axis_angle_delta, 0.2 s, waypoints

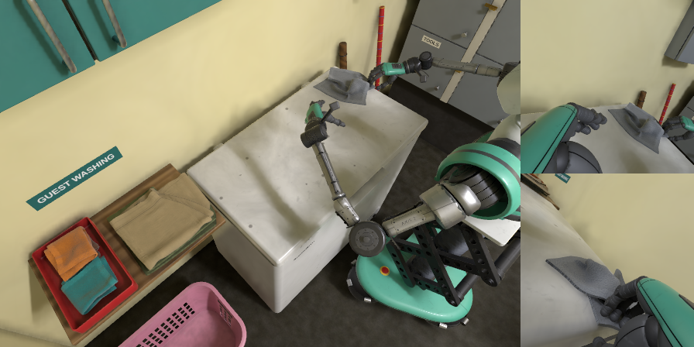R 628 -241 853, 32 36 -88, 58 66 48, 28, tips 16 29 123, 21 71 125, 4 73 125, -13 70 122, -28 71 109. L 529 192 1047, -9 -82 -56, -99 14 -5, 96, tips 15 12 123, 21 -106 124, 4 -106 125, -12 -106 122, -28 -104 102. Base. Camera 29 894 1906, 45 -34 -83, -64 -77 -4

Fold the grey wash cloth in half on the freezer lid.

right position: -0.2 -0.5 -0.3; rotation: 0.83 -0.56 -0.01 2.7; gripper: 2.2; thumb: 0.0 0.0 0.0; index: 0.0 -0.2 0.0; middle: 0.0 -0.3 0.0; ring: 0.0 -0.1 0.0; little: 0.0 0.1 0.0
left position: 0.0 0.0 0.0; thumb: 0.1 -0.1 0.0; index: 0.0 0.0 0.0; middle: 0.0 0.0 0.0; ring: 0.0 0.0 0.0; little: 0.0 0.0 0.1
base: 0.0 0.0 0.0
